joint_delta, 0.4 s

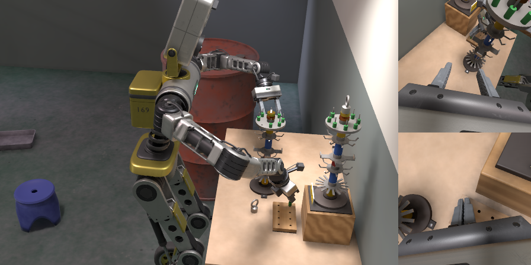R joints 83 42 -116 100 -123 35 39, 496 -133 57, 39 30 -87, 61 -79 0, 2. L joints 40 68 -39 125 -85 58 -23, 406 158 247, 28 -67 -68, -92 -39 0, 56. Torso joints 426. Base. Camera 339 -1601 1205, -11 85 -52, 99 14 1

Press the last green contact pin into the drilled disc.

R544521514541547538478498 B500500500
